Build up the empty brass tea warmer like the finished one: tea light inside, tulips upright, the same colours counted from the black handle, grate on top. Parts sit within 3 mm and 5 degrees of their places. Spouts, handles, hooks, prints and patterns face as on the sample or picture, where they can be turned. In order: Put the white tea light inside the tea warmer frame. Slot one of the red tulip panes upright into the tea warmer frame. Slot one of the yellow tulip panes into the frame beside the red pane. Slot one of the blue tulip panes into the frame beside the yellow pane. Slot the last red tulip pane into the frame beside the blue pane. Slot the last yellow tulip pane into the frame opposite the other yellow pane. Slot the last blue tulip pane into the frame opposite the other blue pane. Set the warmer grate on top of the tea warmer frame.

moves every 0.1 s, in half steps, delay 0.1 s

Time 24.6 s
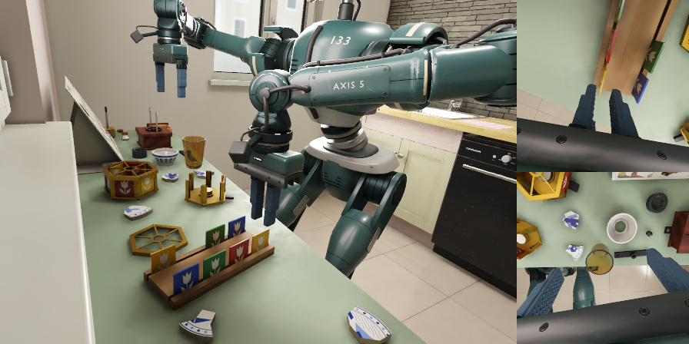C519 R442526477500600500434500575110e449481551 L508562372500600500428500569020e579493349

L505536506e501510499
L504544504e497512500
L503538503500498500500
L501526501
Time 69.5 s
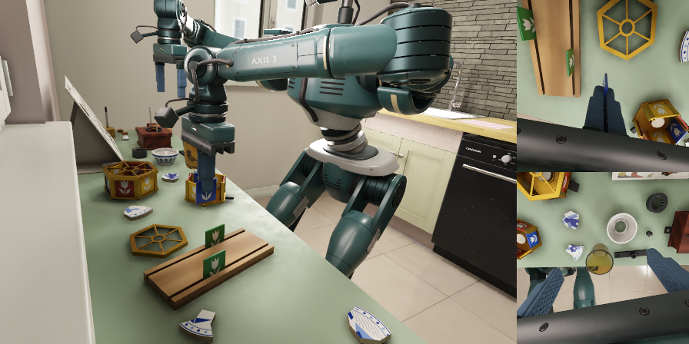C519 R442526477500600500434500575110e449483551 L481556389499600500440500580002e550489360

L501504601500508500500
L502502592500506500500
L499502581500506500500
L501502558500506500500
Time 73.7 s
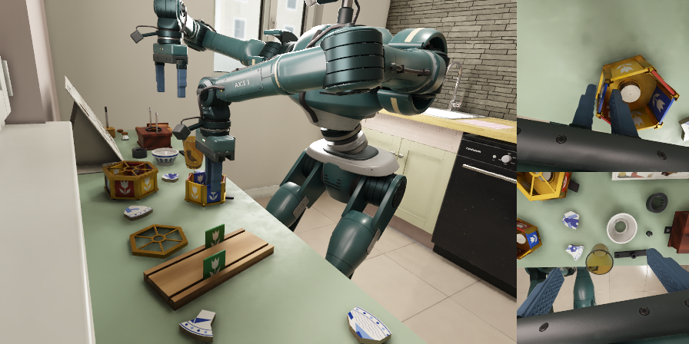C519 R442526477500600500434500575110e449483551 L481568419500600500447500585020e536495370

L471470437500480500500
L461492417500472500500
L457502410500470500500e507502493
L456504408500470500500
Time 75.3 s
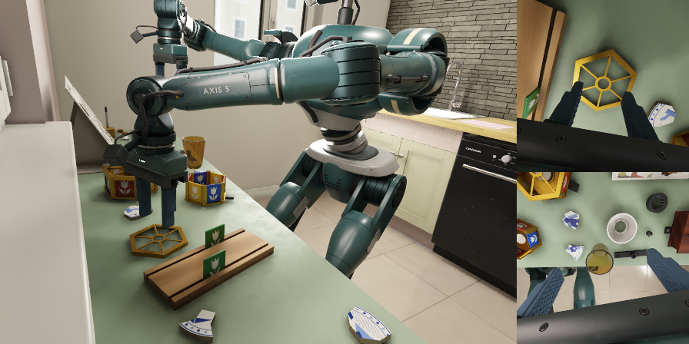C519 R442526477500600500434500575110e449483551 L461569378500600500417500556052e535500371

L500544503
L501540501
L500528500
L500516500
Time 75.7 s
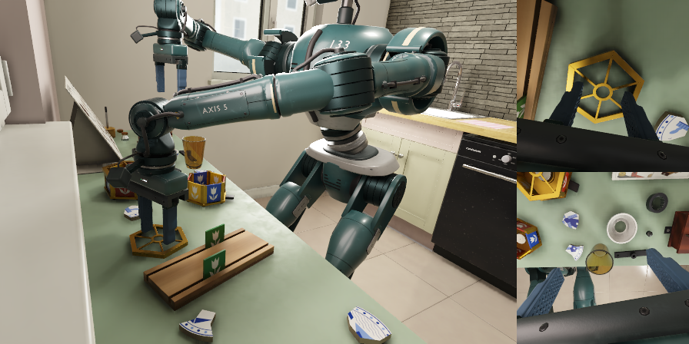C519 R442526477500600500434500575110e449483551 L461578378500600500417500556052e534504372

hold
hold
L500500500500500500486
hold
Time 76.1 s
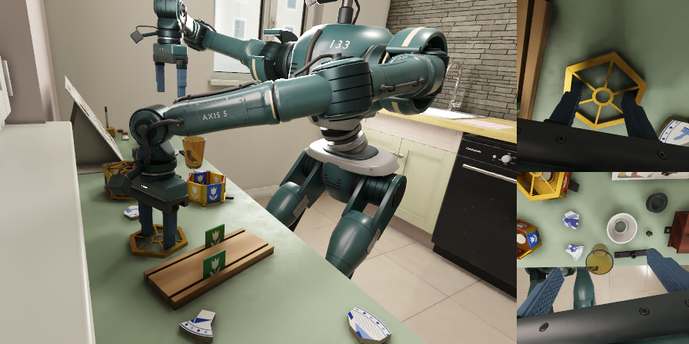C519 R442526477500600500434500575110e449483551 L461580378500600500417500556052e534505373

hold
hold
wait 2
L499498501
L499488501
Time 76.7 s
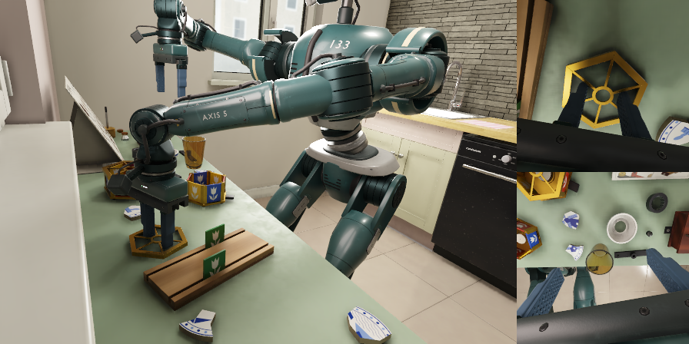C519 R442526477500600500434500575110e449483551 L461580378500600500417500556040e534505373

L500472500
L500446500
L501426504
L508424525500504500500
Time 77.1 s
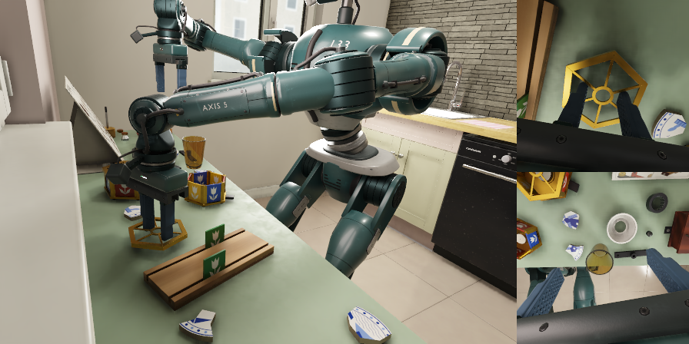C519 R442526477500600500434500575110e449483551 L461574379500600500417500556040e535502372

L514434546500510500500e510454491
L521464572501518499500e503468497
L526492589501522499500e499488501
L528506598501524499500e493496507
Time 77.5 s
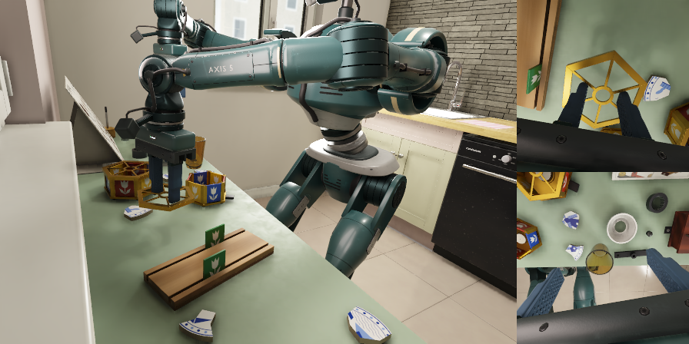C519 R442526477500600500434500575110e449483551 L464560388500600500422500563040e537493370

L528506598500524500500e491492511
L528506598500522500500
L528506595501522499500
L526504589501522499500
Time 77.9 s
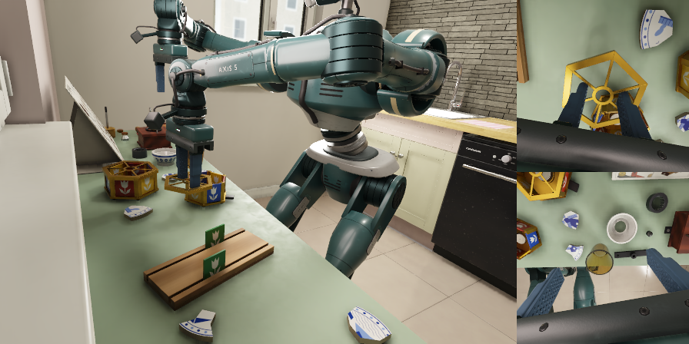C519 R442526477500600500434500575110e449484551 L470562410500600500434500575040e534492372

L522506579500520500500
L516504558500514500500
L509502535501508499500
L503500516
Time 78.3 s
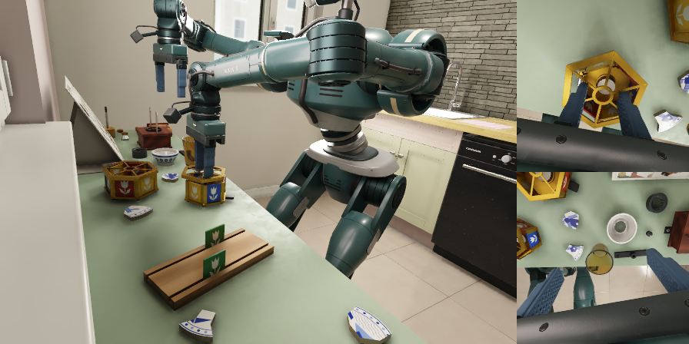C519 R442526477500600500434500575110e449483551 L475563427500600500446500584040e530493377

hold
hold
L503504500499500501500
L503510500
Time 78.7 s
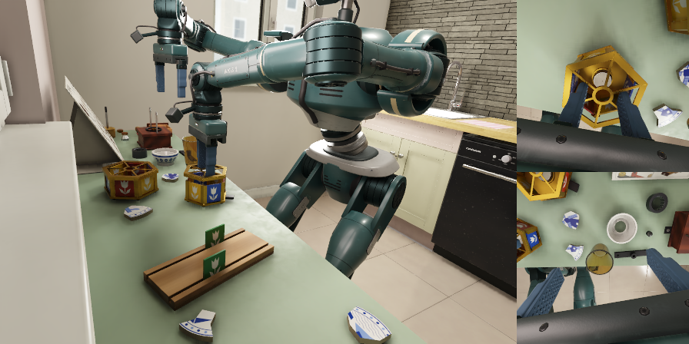C519 R442526477500600500434500575110e449483551 L476563429500600500447500585040e530493377

L501512501e500498500
L500512500
L500514500
L501514501
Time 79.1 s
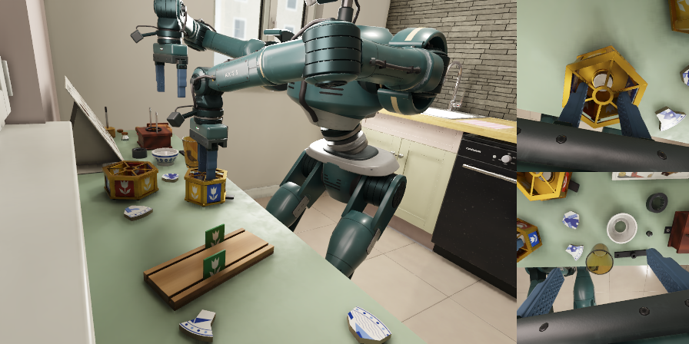C519 R442526477500600500434500575110e449483551 L476566429499600499447500585040e529493378

L500508500
L500504500
L500502500
hold
L500502500500502500500
hold
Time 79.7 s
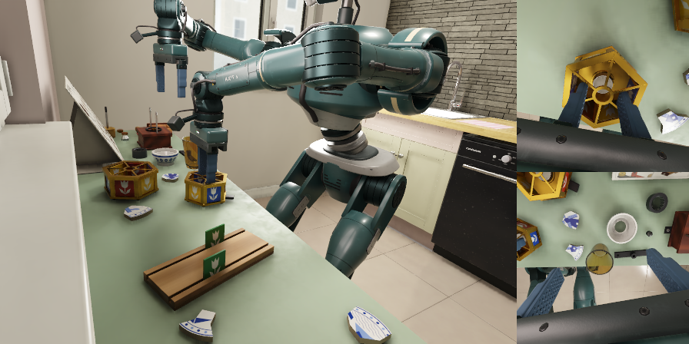C519 R442526477500600500434500575110e449483551 L476567429499600500447500585040e529495378

L500502500500500500500
L500502500500500500508
hold
hold
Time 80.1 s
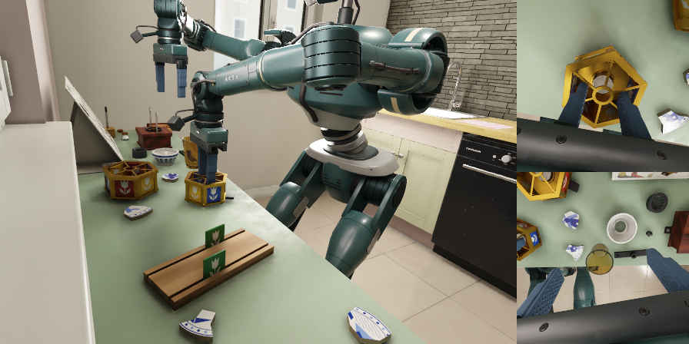C519 R442526477500600500434500575110e449483551 L476567429499600500448500585040e529495378

hold
L500498500
L500490500
L500478500
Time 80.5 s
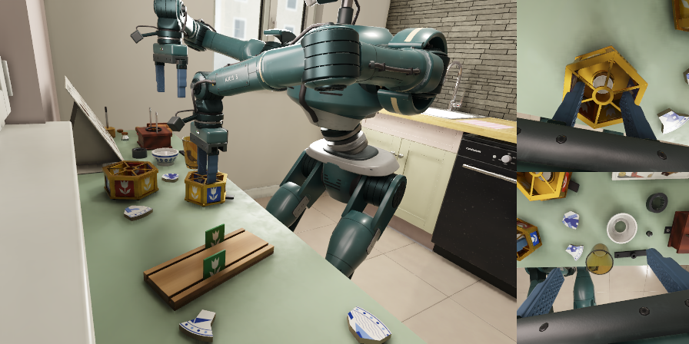C519 R442526477500600500434500575110e449483551 L476567429499600500448500585048e529495378

L500460500
L500442500500500500540
L500432500500500500540
L500428500500498500537e509460498
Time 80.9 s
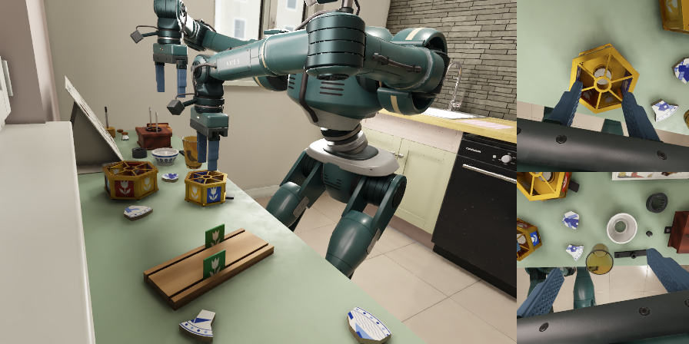C519 R442526477500600500434500575110e449483551 L476557429499600500448500585058e530491377

L500430500e507458502
L499436501
L499454501
L500474500
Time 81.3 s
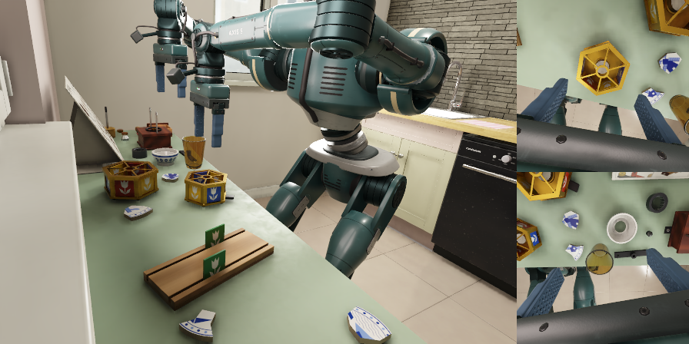C519 R442526477500600500434500575110e449483551 L476542429499600500447500585090e532482377

L500488500
hold
hold
hold
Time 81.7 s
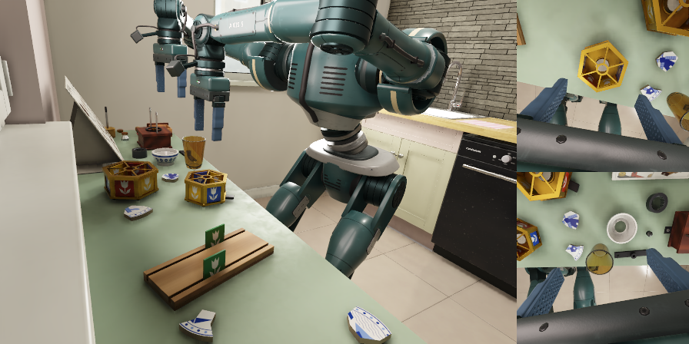C519 R442526477500600500434500575110e449483551 L476540429499600500447500585090e532481378

hold
L500500500
hold
hold
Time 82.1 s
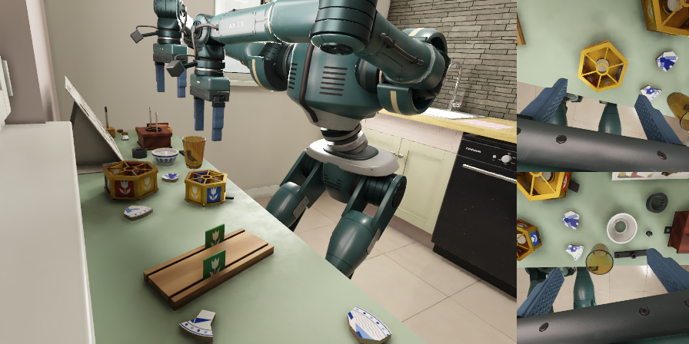C519 R442526477500600500434500575110e449483551 L476540429499600500447500585090e532481378

hold
hold
hold
hold
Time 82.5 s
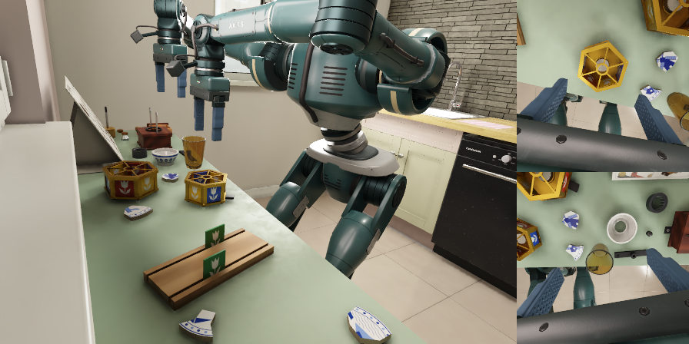C519 R442526477500600500434500575110e449483551 L476540429499600500447500585090e532481378

done
